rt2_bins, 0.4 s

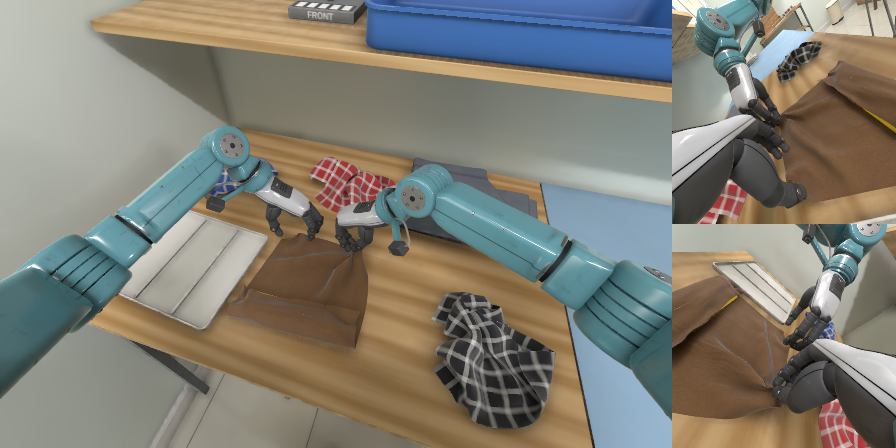R 544 32 814, 0 0 -100, 37 93 0, 0, tips 16 44 122, 22 57 125, 4 54 123. L 553 162 825, 0 0 -100, -6 100 0, 50, tips 15 -14 124, 21 -79 125, 4 -79 125. Base. Head 9 49. Camera 160 12 1323, 65 10 -75, 15 -99 0

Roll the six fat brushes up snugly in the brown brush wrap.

0 128 128 128 128 128 128 254 128 128 128 128 128 128 128 128 128 128 128 123 128 128 129 121 128 128 128 128 128 128 128 128 128 128 128 128 128 128
